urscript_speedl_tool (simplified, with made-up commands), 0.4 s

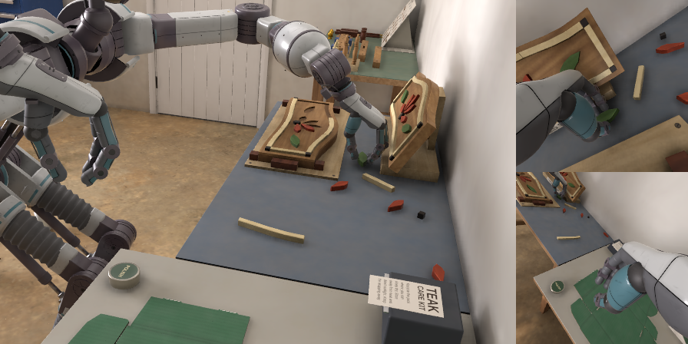R -239 336 667, -1 100 0, 97 1 23, 19, tips 21 39 153, 33 78 155, 9 78 155. L 323 578 1331, 1 100 0, -98 1 21, 21, tips 22 -38 153, 34 -80 154, 9 -79 154. Camera 609, 3 44 90, 100 -6 0

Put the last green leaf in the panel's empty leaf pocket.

right: speedl(in_tool([0.000, 0.000, 0.000, 0.00, 0.00, 0.00]), a=5)
right: rq_move(215)
right: set_thumb([0.000, 0.000, 0.000])
right: set_index([0.000, 0.000, 0.000])
right: set_middle([0.000, 0.000, 0.000])
left: speedl(in_tool([-0.097, 0.059, -0.115, 0.00, 0.06, 0.09]), a=5)
left: rq_move(242)
left: set_thumb([0.000, 0.000, 0.000])
left: set_index([0.000, 0.000, 0.000])
left: set_middle([0.000, 0.000, 0.000])
